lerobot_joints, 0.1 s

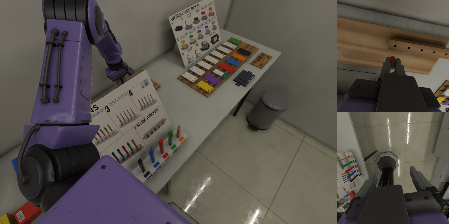R joints 170 39 41 112 -2 -107 80, 379 -187 417, 0 0 -100, 0 -100 0, 94. L joints 129 28 -30 82 24 -50 47, 449 580 84, 0 0 -100, 99 -13 0, 16. Torso joints 766. Base. Head 36 54. Camera 109 44 672, 48 35 -81, 59 -81 0
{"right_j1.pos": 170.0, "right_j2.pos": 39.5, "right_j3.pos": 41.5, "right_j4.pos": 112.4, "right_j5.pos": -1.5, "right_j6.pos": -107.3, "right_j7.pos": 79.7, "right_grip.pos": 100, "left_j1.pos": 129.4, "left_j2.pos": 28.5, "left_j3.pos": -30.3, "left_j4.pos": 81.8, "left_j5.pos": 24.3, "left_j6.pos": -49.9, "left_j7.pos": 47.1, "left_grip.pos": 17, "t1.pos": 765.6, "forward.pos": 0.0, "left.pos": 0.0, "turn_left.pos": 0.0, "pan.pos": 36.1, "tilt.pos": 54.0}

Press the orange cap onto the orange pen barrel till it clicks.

{"right_j1.pos": 169.9, "right_j2.pos": 39.5, "right_j3.pos": 41.5, "right_j4.pos": 112.3, "right_j5.pos": -1.6, "right_j6.pos": -107.3, "right_j7.pos": 79.7, "right_grip.pos": 100, "left_j1.pos": 134.5, "left_j2.pos": 23.8, "left_j3.pos": -29.8, "left_j4.pos": 80.7, "left_j5.pos": 23.3, "left_j6.pos": -58.2, "left_j7.pos": 47.4, "left_grip.pos": 0, "t1.pos": 765.6, "forward.pos": 0.0, "left.pos": 0.0, "turn_left.pos": 0.0, "pan.pos": 35.9, "tilt.pos": 53.9}
